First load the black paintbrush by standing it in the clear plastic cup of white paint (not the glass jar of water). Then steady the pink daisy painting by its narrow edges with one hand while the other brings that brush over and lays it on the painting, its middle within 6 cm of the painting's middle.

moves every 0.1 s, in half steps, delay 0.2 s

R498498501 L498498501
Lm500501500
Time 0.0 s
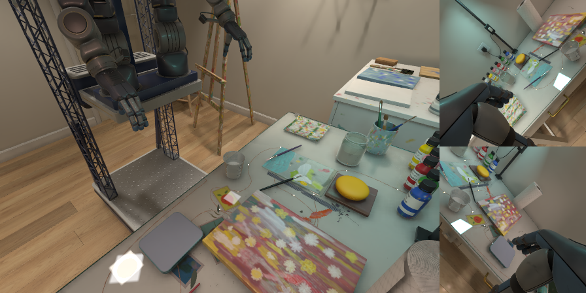C537 R445568372500600500576500435081t513490603i518589604m503590605r489590602e411459437 L515556467500600500424500565081t513510603i518411604m503411605r489410602e445457520

Li498500500m500516499r500509501
Li496500500m500537488r500536496
Li496500500m501548468r502554473
Li497500500m502537463r502546457
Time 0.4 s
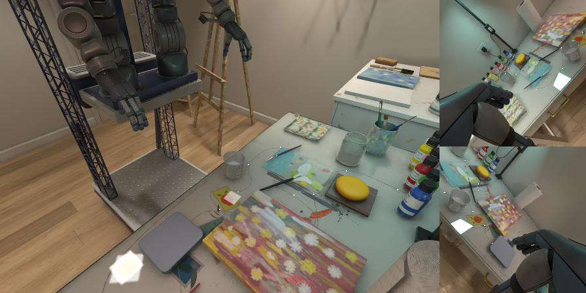C537 R445568372500600500576500435081t513490603i518589604m503590605r489590602e411459437 L515556467500600500424500565079t513510603i516411604m503427604r489422603e445457520

Lm502517472r502523461
hold
Lm500502494
Lt500499500i500501500m500500496r500499495
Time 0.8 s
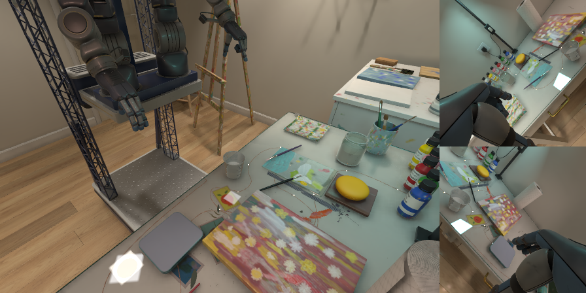C537 R445568372500600500576500435081t513490603i518589604m503590605r489590602e411459437 L515556467500600500424500565061t513511603i513411604m505463567r491467560e445457520

L503500493503502501500t500492501i499509500
L512502478508508502500t500488496i500512495
L524504456514514503500t500485490i500515488m500500499
L535508435517518504500t500487487i500512488
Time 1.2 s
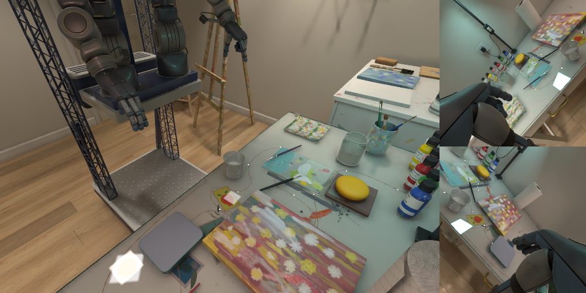C537 R444568372500600500576500435081t513490603i518589604m503590605r489590602e411459437 L516556464499600503426497567049t513504604i513420604m505463563r491466556e447456517

L541516419517520504500t500490490i500510492
L544522413517520501500t501489494i501510497
L543528411513520499500t501489498i501509499
L540532410511518498500t501494499i501505499
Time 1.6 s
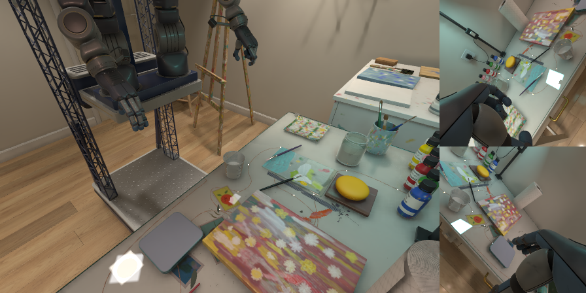C537 R445568372500600500576500435081t513490603i518589604m503590605r489590602e411459437 L523559451498599514434488574029t513490592i513433592m505463562r491466555e455457502

L538538411508516497500i500504500
L535542409505516497500i500502500
L532544413501514497500
L529548415498514497500t500497500
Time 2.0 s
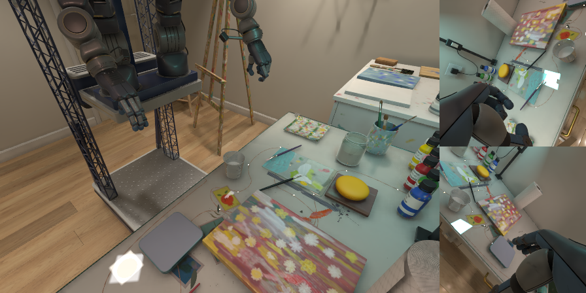C537 R444568372500600500576500435081t513490603i518589604m503590605r489590602e411459437 L533568429502597523446482582017t514482591i514441592m505463562r491466555e468466476

L526552415497514495500t500498499i501503499
L523556417495512496500t500499500i500501500
L519558419493510497500t500498499i501503499m500500499r500500499
L518560420493510497500t500499500i500499500m500501500r501500500
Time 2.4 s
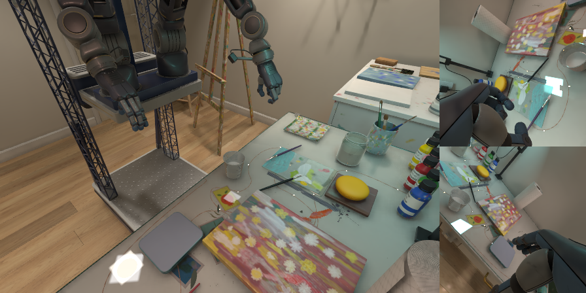C537 R444568372500600500576500435081t513490603i518589604m503590605r489590602e411459437 L539578413506597522453484587015t514480590i514443591m505463562r491466555e475474466

L514564422493510500500m500500501
L511566424491508501500m500500501r500500501
L509568425488506500500
L506572427487506501500
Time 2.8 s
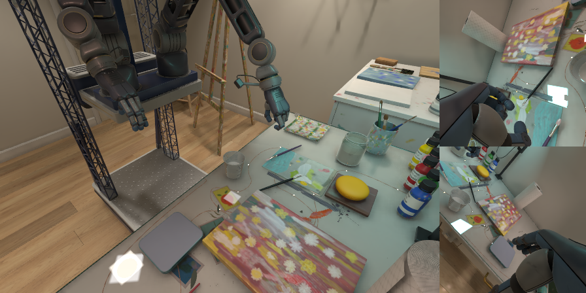C537 R445568372500600500576500435081t513490603i518589604m503590605r489590602e411459437 L543594393508598516460488591013t514479590i515442591m505464563r492466555e488490453

L505576433488504503500
L500578436487504506500
L497576443487502506500
L499572453488500508500
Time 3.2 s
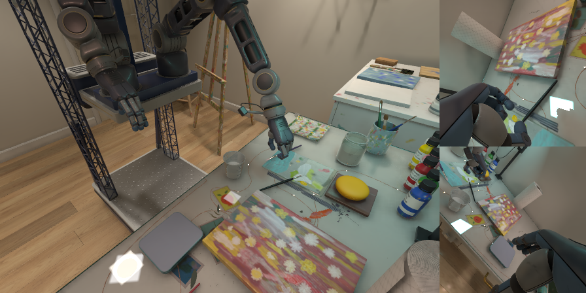C537 R444568372500600500576500435081t513490603i518589604m503590605r489590602e411459437 L544610378505600507463495593014t514479590i515442591m505463563r491466556e498508447

L496558464490500506500
L498540478493500504500
L497520488
L497506495498500501500
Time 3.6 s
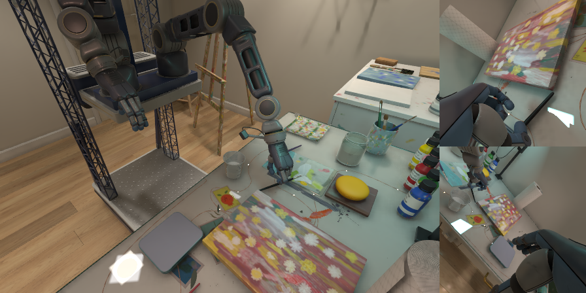C537 R444568372500600500576500435081t513490603i518589604m503590605r489590602e411459437 L543623369501600501463500593014t514479590i515442591m505463563r491466556e504522445

hold
hold
hold
hold
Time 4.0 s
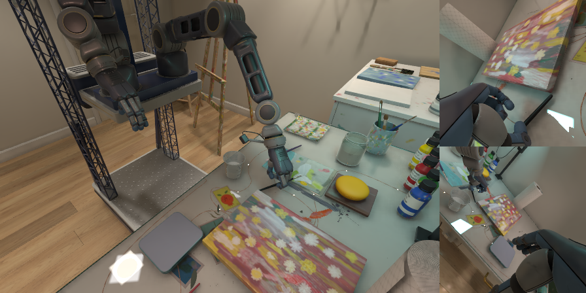C537 R444568372500600500576500435081t513490603i518589604m503590605r489590602e411459437 L543624369500600500463500593014t514479590i515442591m505463563r491466556e504523445

hold
L499496503
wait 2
L497500502t500499500i500501500
L498508504t500496501i500504501
L498518504
L498522504t500496500i500505500
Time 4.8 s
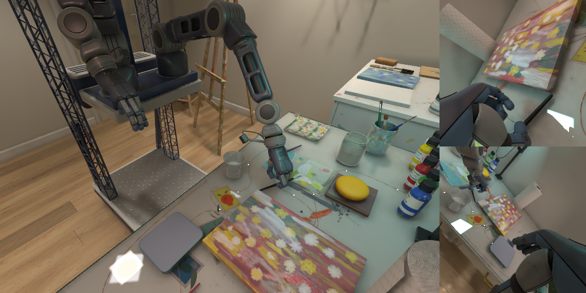C537 R444568372500600500576500435081t513490603i518589604m503590605r489590602e411459437 L543624369500600500463500593013t514479590i515443591m505463563r491466556e504523445

L498520504t500497500i500505500
L499518503i500505500
L498516501t500503500i501505500
L498508501i501505500
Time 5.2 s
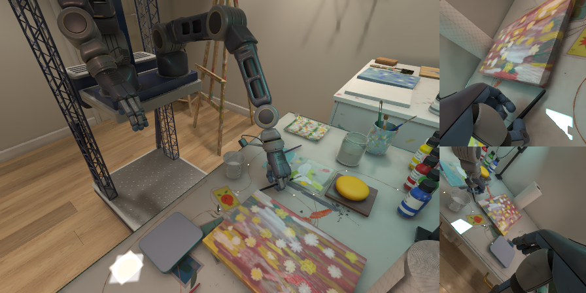C537 R444568372500600500576500435081t513490603i518589604m503590605r489590602e411459437 L543629369500600500463500593006t514474591i515448592m505463563r491466556e506527446

Li501505500
Li500504500
Li500504500
Lt500496499i500502499m500500499r500500499
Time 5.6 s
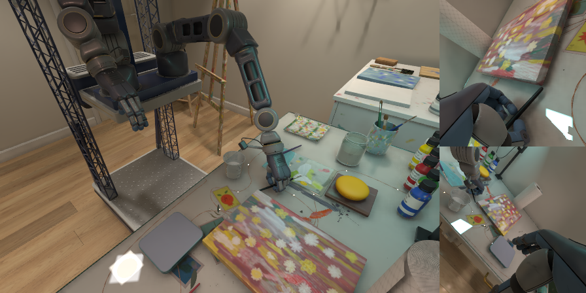C537 R444568372500600500576500435081t513490603i518589604m503590605r489590602e411459437 L543630369500600500463500593005t514477590i516454591m505463563r491466556e506528445

Lt501492498i501505497m500500497r500500497
Lt501489496i501507495
Lm500500497
L498500501t501492497i501507497m500500497r500500498
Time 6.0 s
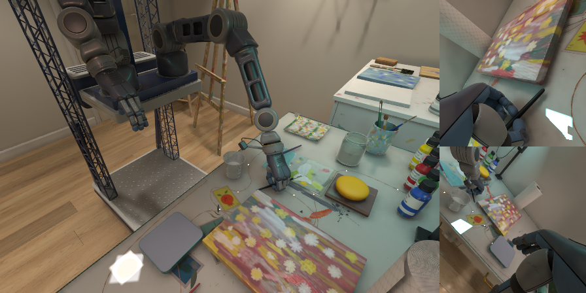C537 R444568372500600500576500435081t513490603i518589604m503590605r489590602e411459437 L543631369500600500463500593001t514474590i516457590m505464562r491466555e506528445

Lr500500498
R500500500t500505501i500495501m500494500r500494500 L498496501t502492497m500500497r500500498
R507506486501504502500i500494501m500499500 L499488503i501508496r500500498
R517514468503510505500t500513503i500493502m500496501r500494500 L498474501499500503500
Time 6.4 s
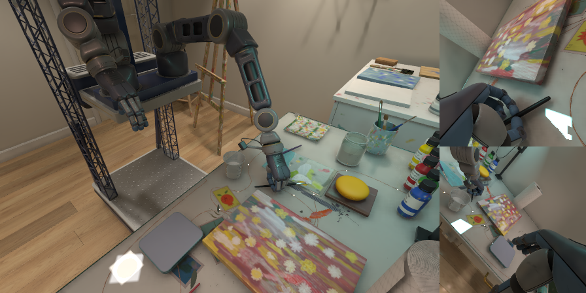C537 R444568372500600500576500435081t513490603i518589604m503590605r489590602e411459437 L543631369500600500463500593000t514472589i516458590m505463558r492466552e506528445

R530524450504514507500t500506500i500495500m500495500r500495500 L494458502498502508500t503490497i502509494m500500498r500500498
R538530438504518507500t500504500i500496500m500496500r500495500 L488444508500506514500
R547536432504522507500m500496499 L482426509500510522500e496452517
R551540432503524505500i500501500m500500499 L476412511498512530500m500499498r500499498e498450520
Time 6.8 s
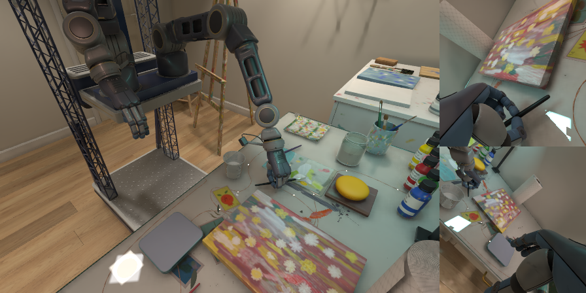C537 R449573363496600503571505429069t513500605i518580606m503584606r490582602e419463427 L542625370496600499464499593000t514471590i517458591m505463555r492466550e506522447

R553542435501522502500t500511501i500494501m500496500 L471408514497514533500e504454526
R554544439500522500500t500501500i500499500 L468412516497514535500e506462527
R556548443501524497500t500507500i500496500 L461426518498514537500
R557550447498524494500t500496499i500504499m500499500 L457438518498516537500r500499499
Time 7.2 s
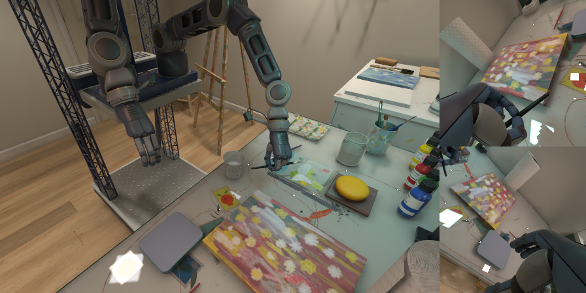C537 R460582349494600506558509419063t513504605i518577606m503581605r490579602e432473415 L536607372475597499474494596000t515471590i516458592m505462553r491465548e506512453

R559552451499524491500t500496499i500502499 L451452520497516535500
R555554453498526489500e558564465 L449464521497514535500
R559556455497526488500e573570477 L445472521498514537500
R557558456499528487500e572576483 L442476520498514537500
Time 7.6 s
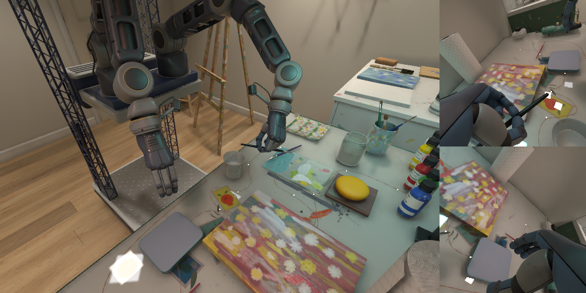C537 R473594338500600508542507410064t513502605i518579605m503579605r490579602e443486406 L525594376450587501487491599000t515471590i516458592m505462553r491464547e509509457

R554560458499530484500e572582490 L443478522497514535500
R553562461498530482500e569586494 L442478520497516535500
R548558464496530483500e561584495 L441478523498516534500
R539552468496528483500 L442478520498514534500
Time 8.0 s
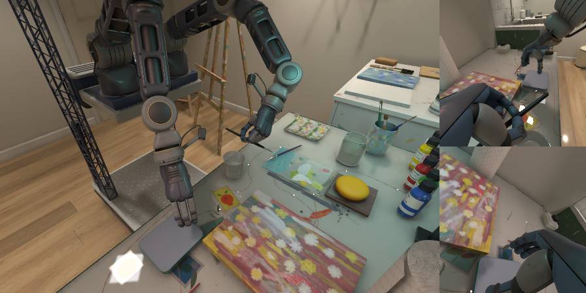C537 R485607329512599506523503403066t513500604i518579605m503579605r490579602e457502403 L513589380430571506500491600000t515471590i516458592m505462553r491464546e512511460

R528540477498522485500 L446480520497512533500
R519528485498516489500 L454484517498512530500
R509512492 L465488513500510522500
L475490509500506514500
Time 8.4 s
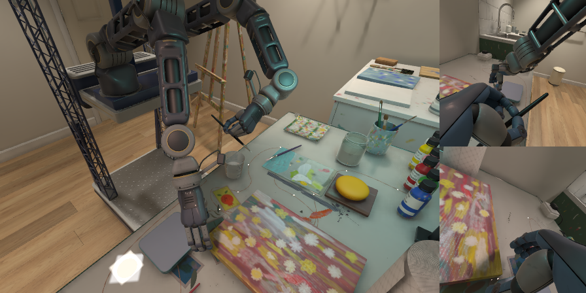C537 R494618322523597501504500400066t513500604i518579605m503579605r490579602e465515403 L501584384415552513512494599000t515471590i516458592m505462553r491464546e514513462

L485494507
L495498503499500503500
hold
hold
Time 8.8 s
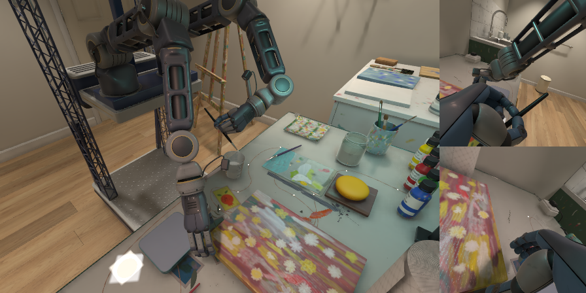C537 R495619321524597500502500400066t513500604i518579605m503579605r490579602e466516403 L496583386412544516516496599000t515471590i516458592m505462553r491464546e515514462

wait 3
R498496504 L498500501
hold
hold
Lt501491496i502510492
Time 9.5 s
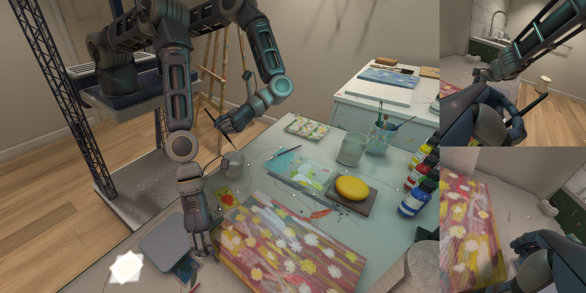C537 R494618322524597500502500400066t513500604i518579605m503579605r490579602e466516403 L496583386411544516516496599000t515471590i516458592m505462553r491464546e515515462

L498498501
L498504501501500502500
L499512503504500507500
L499528503506498510500
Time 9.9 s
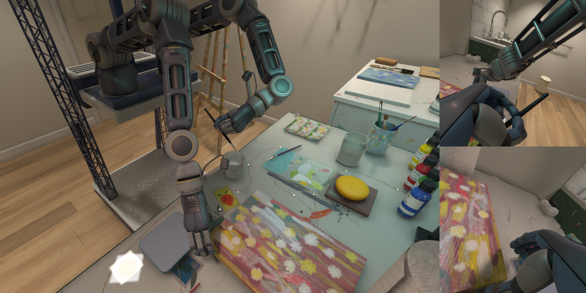C537 R494618322524597500502500400066t513500604i518579605m503579605r490579602e466516403 L496583386411544516516496599000t514471590i516458591m505462553r491464546e515515461

R498498501 L500544504506498510500
L504554502505498508500
L507558500
L507554500
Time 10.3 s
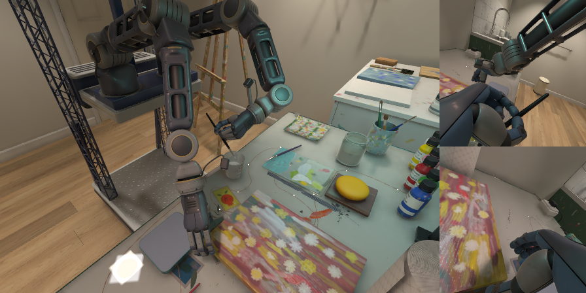C537 R494618322524597500502500400066t513500604i518579605m503579605r490579602e466516403 L497590386408537517515493599000t514471590i517458591m505462553r491464546e517524460

L506544501500500500500
L504532500
L503524501
L501514502
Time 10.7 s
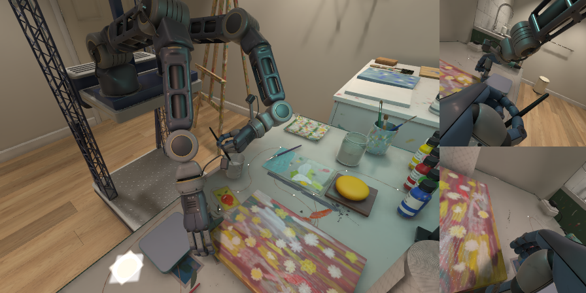C537 R494618322524597500502500400066t513500604i518579605m503579605r490579602e466516403 L498601386408535517515492599000t514471590i517458591m505462553r491464546e518533458

hold
hold
L498498501
hold
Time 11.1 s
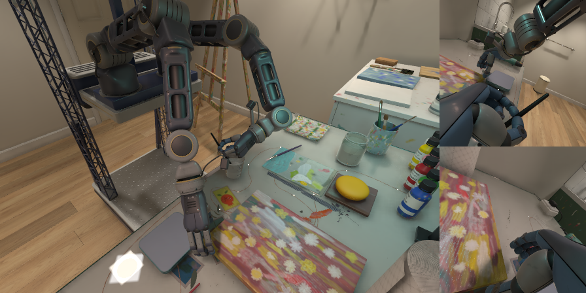C537 R494618322524597500502500400066t513500604i518579605m503579605r490579602e466516403 L499604386408535517515492599000t514471590i517458591m505462553r491464546e518535458

R498504501 Lt501496498i501505496
R500516500502502499500 Lt501500500i500501500
R500524500 L498498501498500497500t500502500i500498501
R498524501 L498498501497500492500t500504500i499496500
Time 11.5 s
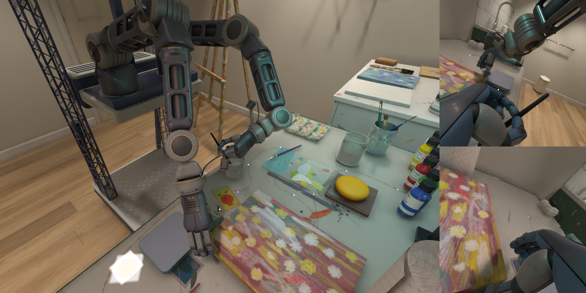C537 R494619322524597500502500400066t513500604i518579605m503579605r490579602e466517403 L499604386408535517515492599000t514471590i517458591m505462553r491464546e518535458

R501518502 L498498501496502483500t499510500i498485500m500501502r500501502
R500516500 L498498501494502475500t499511500i498484499m500500505r500501504
R500512500 L498496501492502469500t500505500i498488500m500500505r500501504
L499498503493502467500t500499500m500500505r500501505
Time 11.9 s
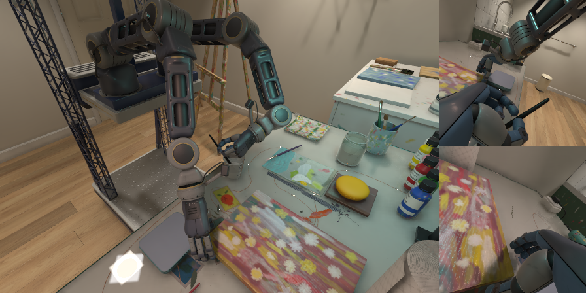C537 R495624321524597501502501400066t513500604i518579605m503579605r490579602e468522402 L499604386412544516515493599009t514478591i516449592m505463554r492465547e517530458

L498498501492504465500i499499500m500500504r500501505
L498498501492504465500m500501504
L497498502492502465500r500500503
L497498502492502465500
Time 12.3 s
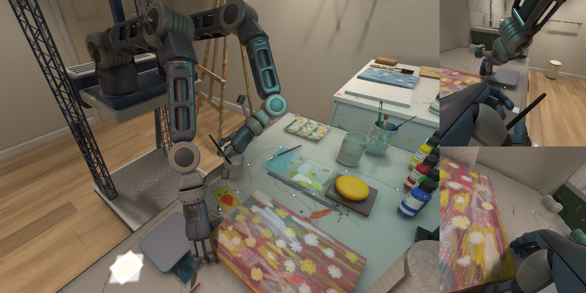C537 R495626321524597501502500400066t513500604i518579605m503579605r490579602e468523402 L499605386425565515516495599015t514479591i514441592m505463560r492466553e515520458

L496498500491502463500
L496498500491504463500
L497498502492504465500
L497500502492502465500
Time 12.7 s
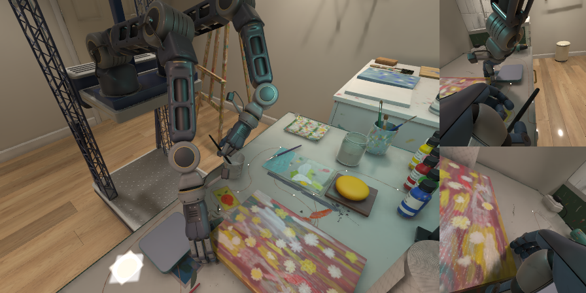C537 R495626321524597501502500400066t513500604i518579605m503579605r490579602e468523402 L499606386445583511516497599014t514479591i514441592m505464562r492466555e511510460

L497500502491502468500
L497500502492502472500
L497500502494502475500
L497498502496502483500
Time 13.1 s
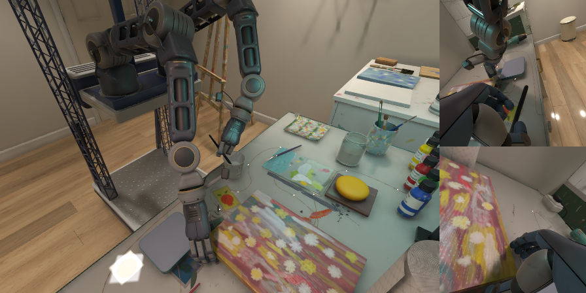C537 R495626321524597501502500400066t513500604i518579605m503579605r490579602e468523402 L500607385467594506518499598014t514479591i514441592m505464562r492466556e509504462

L498498501498500489500
hold
L498498501
hold
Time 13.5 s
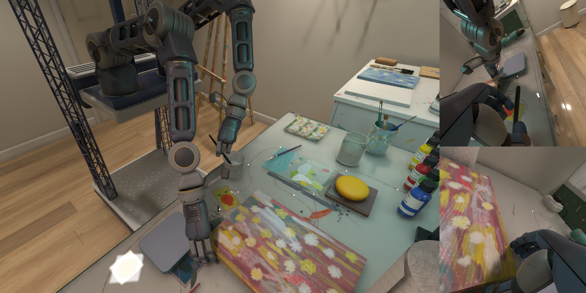C537 R495626321524597501502500400066t513500604i518579605m503579605r490579602e468523402 L500607386478597504518500598014t514479591i514441592m505464562r492466556e508502463

hold
Rt501502500i501498500
Rt500502500
hold
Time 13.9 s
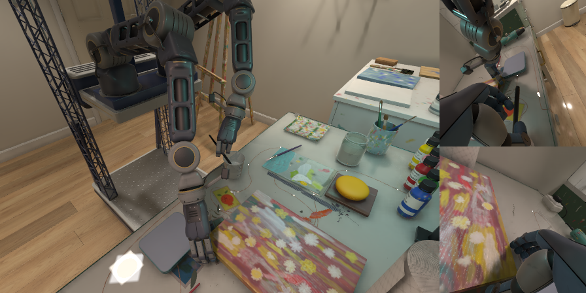C537 R495626321524597501502500400066t513500604i518579605m503579605r490579602e468523402 L500607385478597504518500598014t514479591i514441592m505464562r492466556e508502463

Rt500502500i500498500
Rt500502500
hold
Rt500502500i500498500
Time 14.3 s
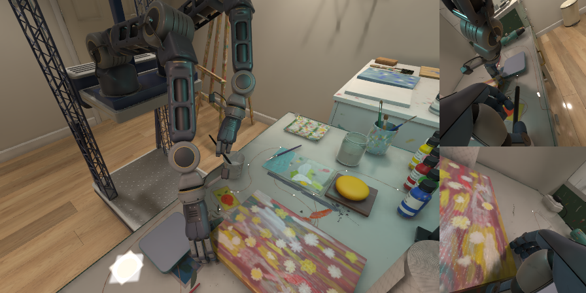C537 R495626321524597501502500400062t513503604i519576605m503579605r490579602e468523402 L500607385478597504518500598014t514479591i514441592m505464562r492466556e508502463

Rt500502500
hold
Rt501502500i500498500
hold
